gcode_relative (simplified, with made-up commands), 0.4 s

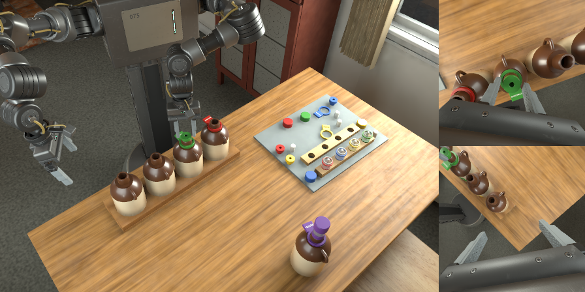R 602 -394 389, 6 25 -97, 97 -26 0, 110. L 478 -15 229, 19 -6 -98, -28 -96 0, 46. Base. Camera 1370 -266 1234, -60 26 -76, 39 92 0

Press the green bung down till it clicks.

T2 G91 G1 X6.5 Y-1.9 Z4.4
